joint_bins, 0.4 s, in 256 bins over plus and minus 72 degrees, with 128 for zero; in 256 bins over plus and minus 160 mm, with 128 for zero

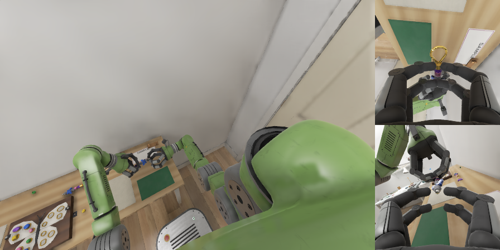R joints 8 1 32 38 129 -123 46, 471 1 118, -3 100 0, 92 3 -40, 21, tips 18 -19 130, 18 19 130, -18 19 130, -18 -19 131. L joints -3 -5 36 87 89 -148 -103, 475 66 135, 2 -44 -90, 100 2 1, 6, tips 18 12 131, 18 -10 131, -18 -6 129, -18 6 129. Torso joints 777. Base. Camera 100 -39 800, 56 -32 -76, -50 -87 0

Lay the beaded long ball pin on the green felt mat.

128 136 116 135 128 129 61 43 128 128 128 128 128 128 128 128 128 128 128 128 128 128 128 128 128 128 128 0 128 128 128 128 128 128 128 128 128 128 128 128 128 128 128 128
